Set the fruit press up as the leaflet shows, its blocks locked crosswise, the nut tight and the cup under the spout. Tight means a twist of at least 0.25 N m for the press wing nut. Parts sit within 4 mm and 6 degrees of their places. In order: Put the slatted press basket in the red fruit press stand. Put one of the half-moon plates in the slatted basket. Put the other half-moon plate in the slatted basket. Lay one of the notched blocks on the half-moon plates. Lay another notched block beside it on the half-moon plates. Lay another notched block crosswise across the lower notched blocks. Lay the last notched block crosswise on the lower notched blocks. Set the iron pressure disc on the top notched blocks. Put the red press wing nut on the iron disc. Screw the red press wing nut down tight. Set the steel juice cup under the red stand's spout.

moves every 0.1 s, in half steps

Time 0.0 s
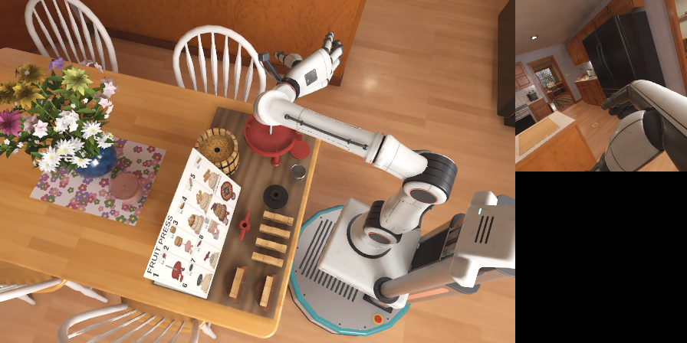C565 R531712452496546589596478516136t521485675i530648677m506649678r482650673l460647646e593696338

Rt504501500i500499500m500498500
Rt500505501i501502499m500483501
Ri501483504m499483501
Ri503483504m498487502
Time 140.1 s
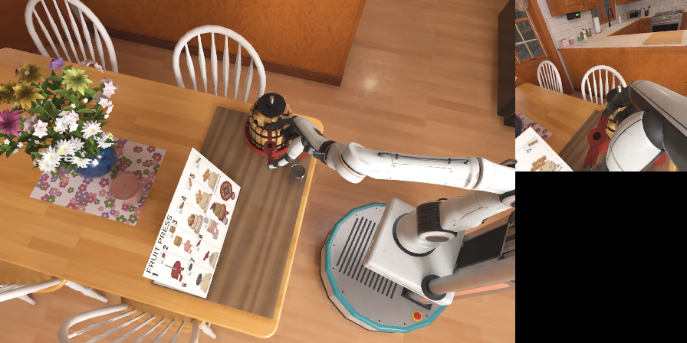C565 R505746390429571501501500600070t520506677i521630679m509564589r486560580l469560572e655708336

R525436587503490501500
R524444592501490502500
R520450598501490502500
R516462603503490501500
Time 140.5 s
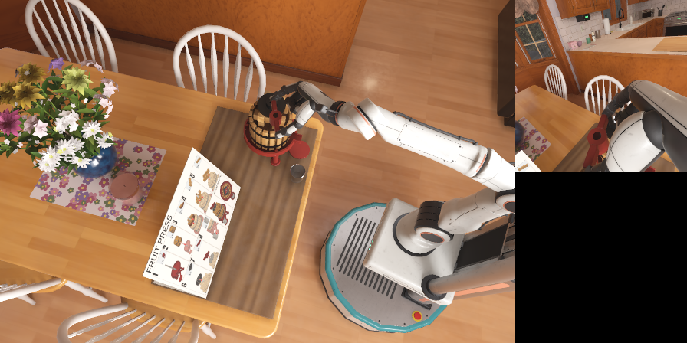C565 R509735407429571495493500600070t520506677i521630679m509564589r486560580l469560572e652707333

R512474608503488501500
R504498601501488502500
R495524585501490502500
R489540559501492502500
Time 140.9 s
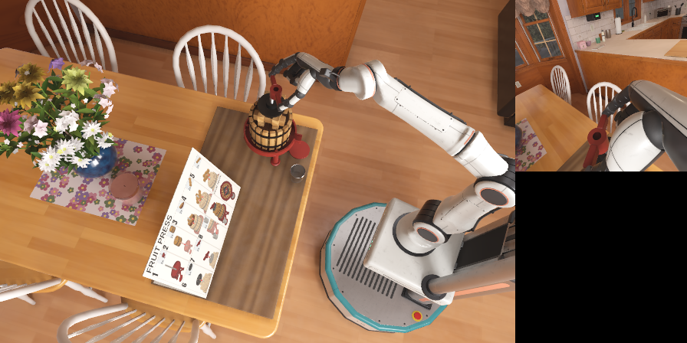C565 R510733431431571487481499598070t520506677i520630679m509564589r486560580l469560572e641706339

R488540527501496502500
R491530505
R498514497
hold
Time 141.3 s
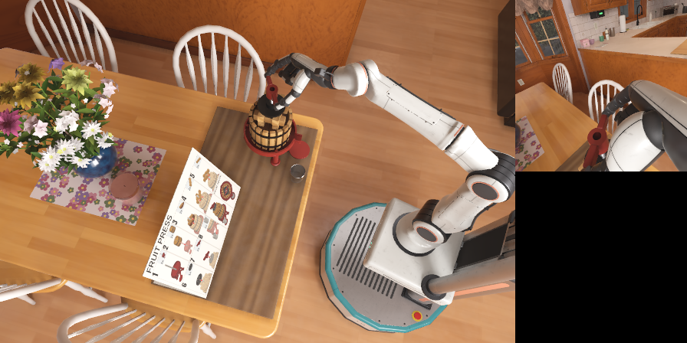C565 R508739435430570486479499598070t520506677i520630679m509564589r486560580l469560572e639707341

hold
hold
hold
R501498497
R501500497
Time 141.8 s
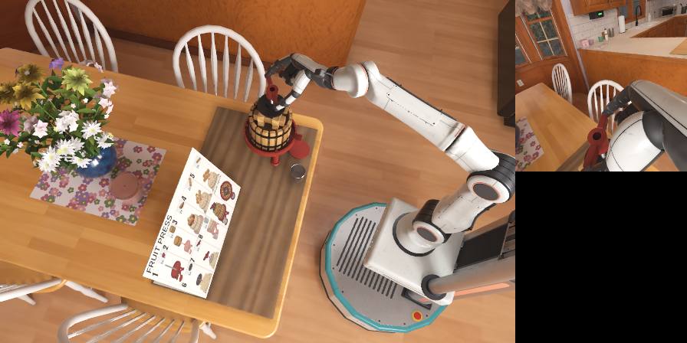C565 R508739435430570486480499598070t520506677i520630679m509564589r486560580l469560572e639706341

hold
hold
R503496498
hold
hold
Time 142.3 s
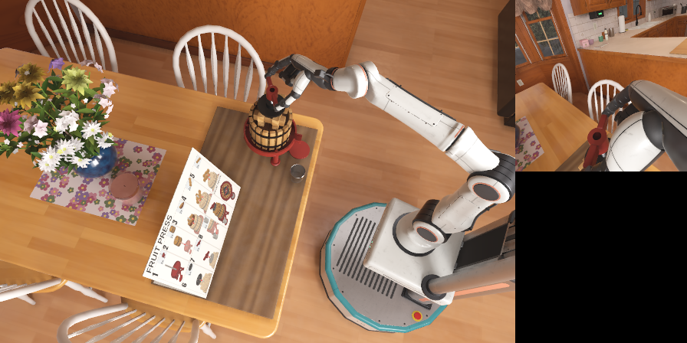C565 R508740434430570486480499598070t520506677i520630679m509564589r486560580l469560572e639706341

R502502499498498501500
R504506500
R505510502498498501500
R504506500
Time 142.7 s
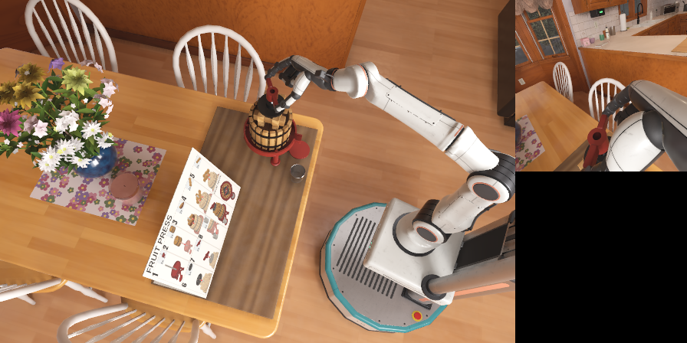C565 R508741434430570485479500598070t520506677i520630679m509564589r486560580l469560572e639706341

R503504501
Rt505540496r500501499
hold
hold
R503498496500506500500
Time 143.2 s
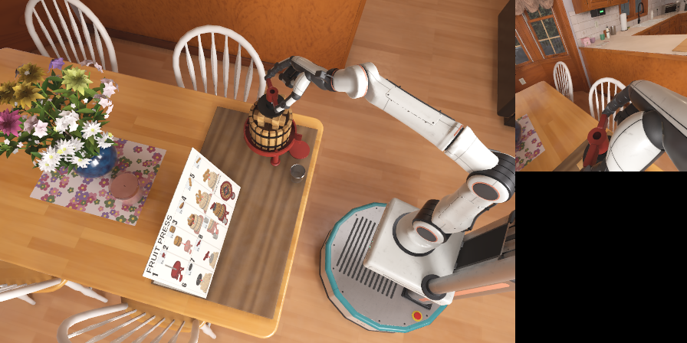C565 R509742434430570485478500598070t521506677i521631678m509564589r486561579l469560572e639706341

R504498495500514500500
R503498494497522499500
R502496492497530499500
R502496492500534500500
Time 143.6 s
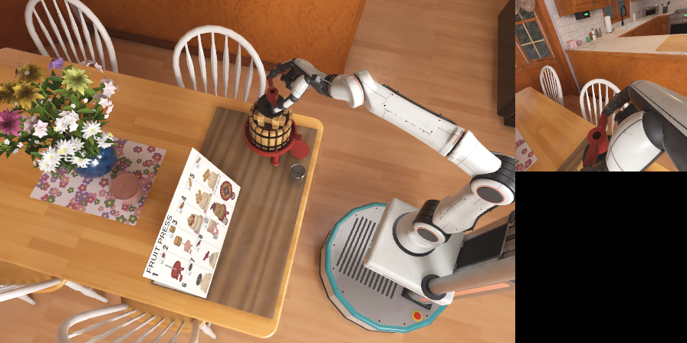C565 R509742434429570495493500600070t521507677i521631678m509564589r486561579l469560572e641706339

R502498492500536500500
R502496492499536498500
R502496492499536498500
R501496493498536501500
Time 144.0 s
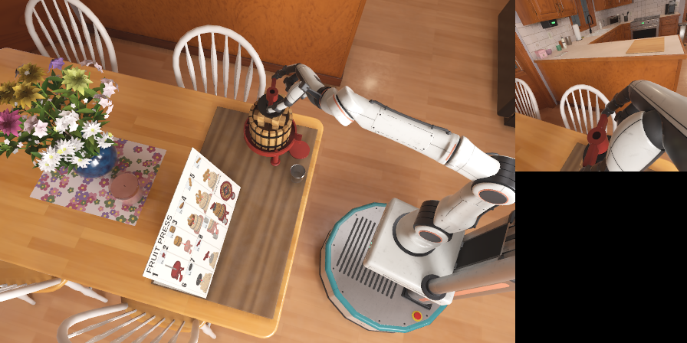C565 R509742434430570514520499598070t522506677i521630679m509564589r486561579l469560572e640706340

R501496493498534501500
R502494495500526500500
R503494496500516500500
R503494498498508501500
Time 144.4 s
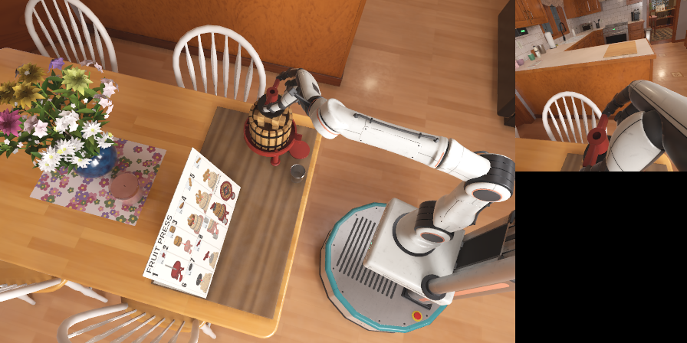C565 R508742433434570528539499592070t522506677i521630678m509564589r486561579l469560572e636707341

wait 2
R504496500t502532498i502466499
Rt501512500i501487501
Rt500499500i500501500
Rt500499500
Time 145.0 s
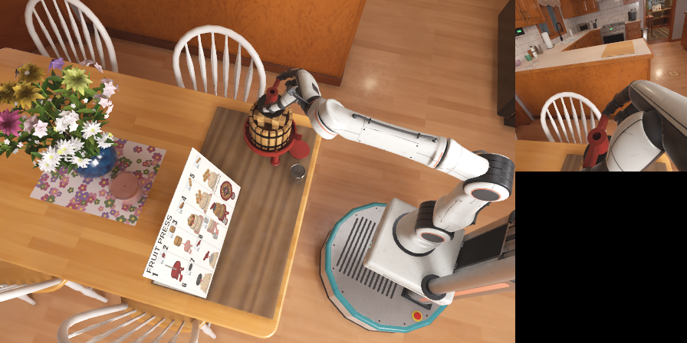C565 R508742433435570529540500592073t521504677i521632678m509564589r486561579l469560572e635707342

Rt500499500i500502500
R503498498t500499500i500502500
Rt500495500i500505500m500499502r500499501l500499501
Rt500490500i500508500m500499507r500500505l501498505
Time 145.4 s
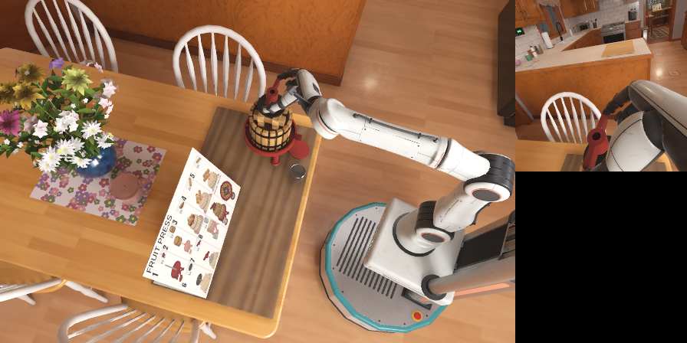C565 R508742433434570529540500592079t521500677i521637678m509564591r486560580l469559572e635707342

Rt501492500i501505500m500497511r500498505l500498504
Ri501500500m500498511r500497509l501498508
Rm500499508r500499506l500499505
R506496499502500495500r500500505l500500504
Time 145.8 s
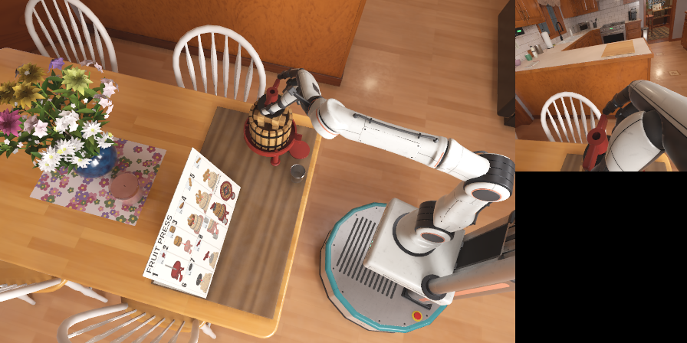C565 R509742433435570529540500592085t522493677i521639678m509561604r486558589l469557581e635707342

R511490496505500488500m500501502r500500503l500500502
R518482495508498482500r500500503l501500502
R524480494511496475500m500500501r500500503l501500502
R528478501513496470500r500499502l501500502
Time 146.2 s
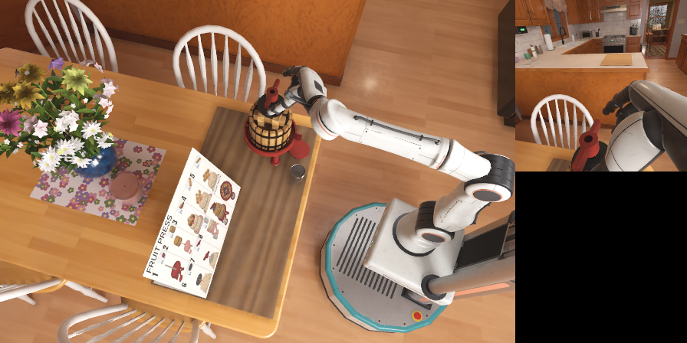C565 R513740432444576532538489592086t522493677i522639678m509562605r486558593l469557583e635707341

R526480510514496467500r500499501l501499501
R518482520514496467500
R509486525513498470500l500499501
R503488521510498476500
